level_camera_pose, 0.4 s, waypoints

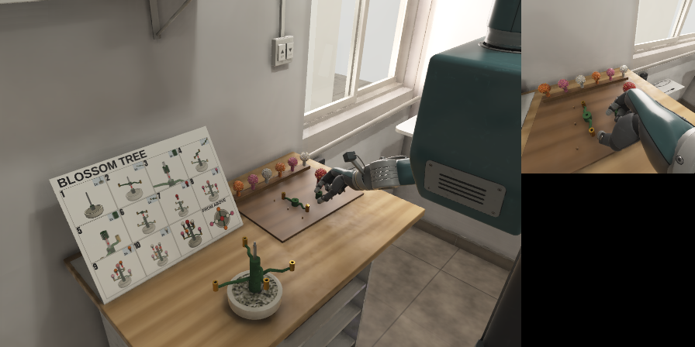R 179 643 988, -65 76 2, -5 -7 100, 20, tips 15 22 124, 15 72 126, 6 43 74, -10 40 66, -21 39 60. Camera 703, 0 50 87, 100 -1 0
R545661497435576502495493600020t500500500i500500500m500500500r500500500l500500500

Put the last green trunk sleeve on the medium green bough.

R550663509429569512517500599020
